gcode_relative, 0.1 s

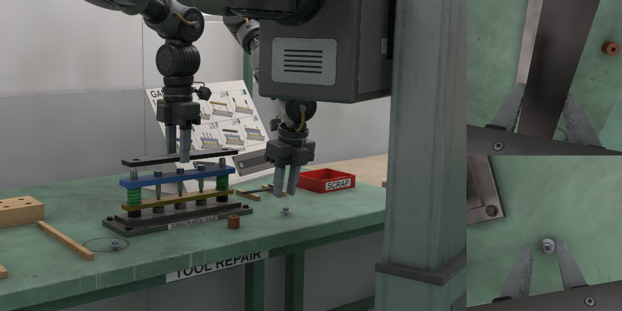R 292 -183 919, 17 -6 -98, -30 -96 1, 30. L 462 -8 1007, 0 1 -100, -95 32 0, 46. Base. Camera -501 1135 1293, 57 -80 -19, -81 -58 1

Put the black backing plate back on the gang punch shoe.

T2 G91 G1 X-0.9 Y-2.9 Z-2.7 A-0.1 B-0.1 C0.3 S35.8
